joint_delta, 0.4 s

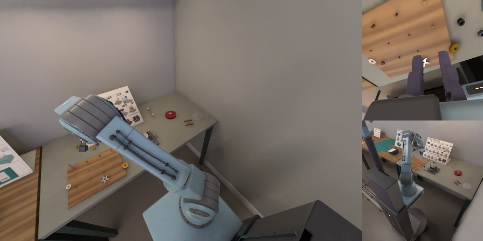R joints -37 43 -18 83 -3 66 10, 585 258 963, -1 0 -100, -22 -98 1, 21. Torso joints 521. Base. Camera 5 135 1512, 57 -44 -70, -61 -79 0

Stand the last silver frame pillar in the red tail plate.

R498564566369434561352500 B500500500
